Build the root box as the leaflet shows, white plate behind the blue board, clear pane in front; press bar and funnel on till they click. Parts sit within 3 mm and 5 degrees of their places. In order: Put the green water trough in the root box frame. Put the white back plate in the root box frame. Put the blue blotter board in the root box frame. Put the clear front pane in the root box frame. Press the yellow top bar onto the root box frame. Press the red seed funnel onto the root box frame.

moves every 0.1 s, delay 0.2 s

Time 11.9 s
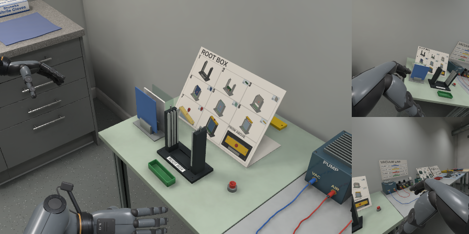C537 R480684396548562562588466466096t517487622i529606624m506607625r482607621e420658287 L393669517566562458445502417096t517513622i529394623m506393625r482393621e268676487

hold
R500498500 L500498500
R500492500e500492500 L500492500e500492500
R500484500e500483500 L500484500e500483500
R500478500e500479500 L500478500e500479500
R500476500e500481499 L500475500e501480501
R500476500e500481499 L500476500e501481501
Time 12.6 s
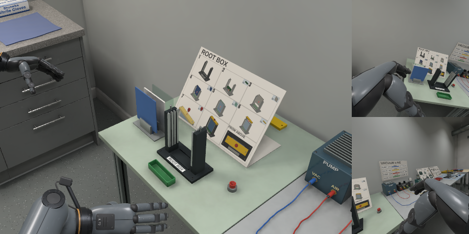C537 R480679396548562562588466466096t517487622i529606624m506607625r482607621e420654287 L393664517566562458445502417096t517513622i529394623m506393625r482393621e268672488

R500478500e500480500 L500479500e500480500
R500480500e500480500 L500481500e500480499
R500482500e500480500 L500481500e500480499
R500482500e500481500 L500481500e500481500
R500481500e500481500 L500481500e500482500
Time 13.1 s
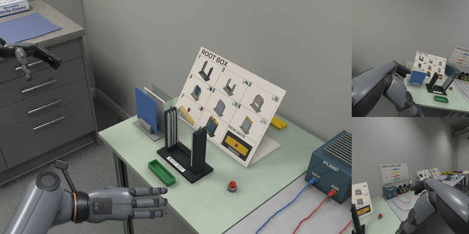C537 R480667396548562562588466466096t517487622i529606624m506607625r482607621e420643287 L393653517566562458445502417096t517513622i529394623m506393625r482393621e269661488

R500481499e500481500 L500481500e500481500
R500485499e500479500 L500485500e498480498
R499492500e500484501 L500492499e498486497
hold
hold
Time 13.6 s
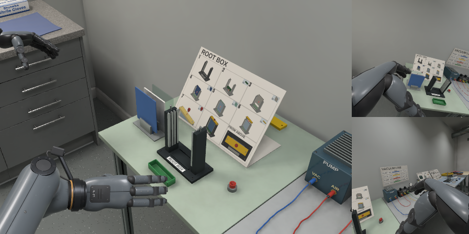C537 R480657396548562562588466466096t517487622i529606623m506607625r482607621e420633287 L393643517566562458445502417096t517513622i529394623m506393625r482393621e268650488

L500499501
hold
hold
hold
Lr501511502
Lr504542495
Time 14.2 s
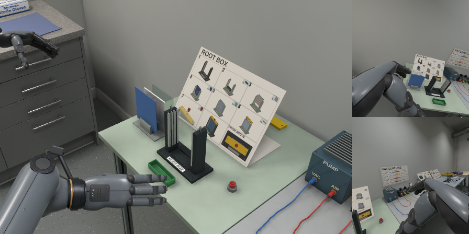C537 R480657396548562562588466466096t517487622i529606623m506607625r482607621e420631287 L393642517566562458445502417096t517513622i529394623m506393625r482393621e268649487

Lr505563468
Lr503550450
Lr501522458
hold
Lr500501493
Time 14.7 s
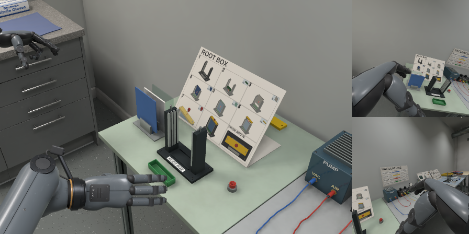C537 R480657396548562562588466466096t517487622i529606623m506607625r482607621e420631287 L393642517566562458445502417096t517513622i529394623m506393625r487457591e268649487

Lr500499495
hold
Rr501490501
Rr504458495
Rr505437468
Rr503450449
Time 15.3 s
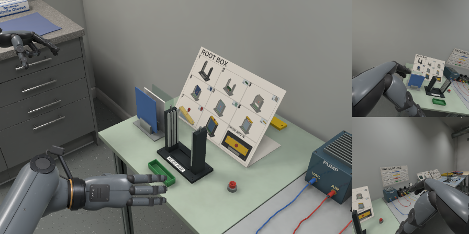C537 R480657396548562562588466466096t517487622i529606623m506607625r482604621e420631287 L393642517566562458445502417096t517513622i529394623m506393625r487460567e268649487

Rr501479455
hold
Rr500500493
Rr500500498
R500503500 L500503500
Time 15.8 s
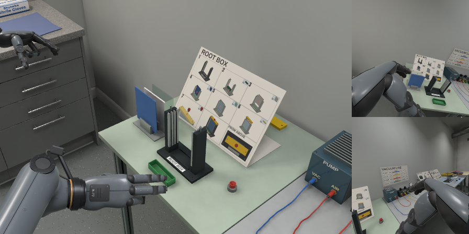C537 R480657396548562562588466466096t517487622i529606623m506607625r487540569e420631287 L393642517566562458445502417096t517513622i529394623m506393625r487460567e268649487

R500510500e500510500 L500510500e500510500
R500518500e500520500 L500518500e500519500
R501522500e500524500 L500522500e500523500
R501522500e500522500 L500522500e500523500
R500518500e500520500 L500518500e501520501
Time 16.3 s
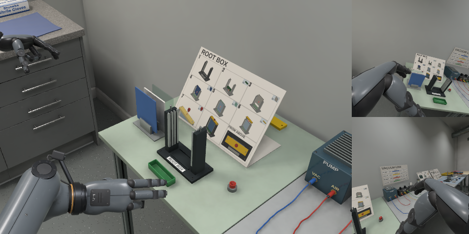C537 R480662396548562562588466466096t517487622i529606623m506607625r487540567e420635287 L393647517566562458445502417096t517513622i529394623m506393625r487460567e268653487

R499510500e500513500 L500511500e501512501
L500503499
hold
hold
R500501500
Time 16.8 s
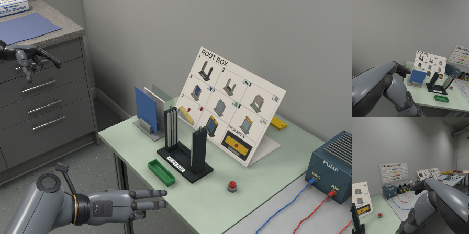C537 R480669396548562562588466466096t517487622i529606623m506607625r487540567e420644287 L393655517566562458445502417096t517513622i529394623m506393625r487460567e268661487

hold
B503500502
B512500509
B524500520
L503502503 B535501530
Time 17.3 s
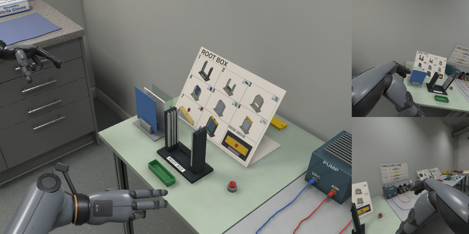C537 R480669397548562562588466466096t517487622i529606623m506607625r487540567e421643288 L393655518566562458445502417096t517513622i529394623m506393625r487460567e268661488

B546502538
R502502504 B554502544
L500501502 B560503547
B562503549
L499500501 B563503549
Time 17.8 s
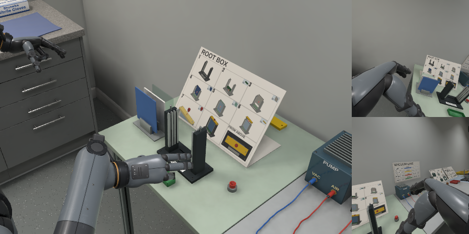C537 R497670430539562568592466478096t517487622i529606623m506607625r487540567e449643310 L394655537571562467457502410096t517513622i529394623m506393625r487460567e274661490

B560503545
B555502543
R499499499 B547502536
B538501529
B527501521
